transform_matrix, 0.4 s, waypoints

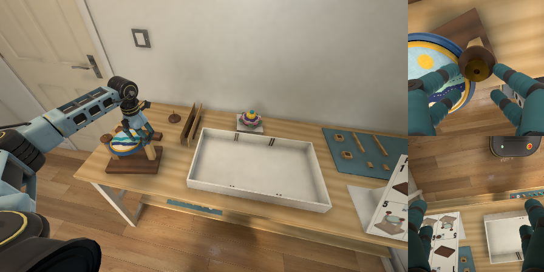R 308 -360 370, 0 0 -100, 0 100 0, 112, tips 19 -66 131, 19 66 131, -19 66 131, -19 -66 131. L 490 428 179, 0 0 -100, -11 -99 0, 39, tips 19 27 131, 19 -28 131, -19 -27 131, -19 27 131. Base. Head 20 46. Camera 129 28 681, 65 24 -72, 34 -94 0
right matrix: -1.000 -0.001 -0.002 0.308 -0.001 1.000 0.001 -0.360 0.002 0.001 -1.000 0.370; gripper: 0.112; thumb: 0.019 -0.066 0.131; index: 0.019 0.066 0.131; middle: -0.019 0.066 0.131; ring: -0.019 -0.066 0.131
left matrix: 0.994 -0.109 -0.001 0.490 -0.109 -0.994 0.004 0.428 -0.002 -0.003 -1.000 0.179; gripper: 0.039; thumb: 0.019 0.027 0.131; index: 0.019 -0.028 0.131; middle: -0.019 -0.027 0.131; ring: -0.019 0.027 0.131
base: 0.000 0.000 0.000
head: 0.350 0.798

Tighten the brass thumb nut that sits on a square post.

right matrix: -1.000 -0.001 -0.002 0.308 -0.001 1.000 0.001 -0.360 0.002 0.001 -1.000 0.371
left matrix: 0.536 0.844 -0.002 0.498 0.844 -0.536 0.001 0.410 0.000 -0.002 -1.000 0.179; gripper: 0.038; ring: -0.019 0.026 0.131
head: 0.348 0.799
